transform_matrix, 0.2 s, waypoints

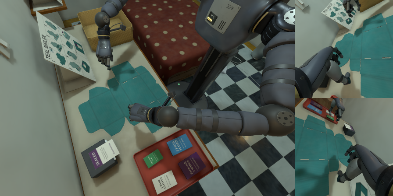R 599 -216 930, 3 11 -99, 52 84 11, 39, tips 15 10 116, 15 84 117, 6 43 74, -10 40 66, -21 39 60. L 611 129 913, 4 -11 -99, -53 84 -12, 38, tips 16 -10 116, 16 -83 116, 6 -43 74, -10 -40 66, -21 -39 60. Camera 714 338 1513, -27 -39 -88, -85 52 3
right matrix: -0.852 0.523 0.034 0.599 0.523 0.845 0.113 -0.216 0.030 0.114 -0.993 0.930; gripper: 0.039; thumb: 0.015 0.010 0.116; index: 0.015 0.084 0.117; middle: 0.006 0.043 0.074; ring: -0.010 0.040 0.066; little: -0.021 0.039 0.060
left matrix: -0.850 -0.526 0.042 0.611 -0.527 0.843 -0.110 0.129 0.022 -0.115 -0.993 0.913; gripper: 0.038; thumb: 0.016 -0.010 0.116; index: 0.016 -0.083 0.116; middle: 0.006 -0.043 0.074; ring: -0.010 -0.040 0.066; little: -0.021 -0.039 0.060

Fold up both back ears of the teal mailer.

right matrix: -0.936 0.348 0.044 0.618 0.351 0.927 0.133 -0.207 0.005 0.140 -0.990 0.892; gripper: 0.032; thumb: 0.015 0.015 0.107; index: 0.015 0.080 0.109; middle: 0.006 0.043 0.075; ring: -0.010 0.040 0.067
left matrix: -0.938 -0.344 0.045 0.622 -0.346 0.927 -0.141 0.118 0.007 -0.147 -0.989 0.880; gripper: 0.032; thumb: 0.016 -0.015 0.108; index: 0.016 -0.079 0.109; little: -0.022 -0.038 0.060
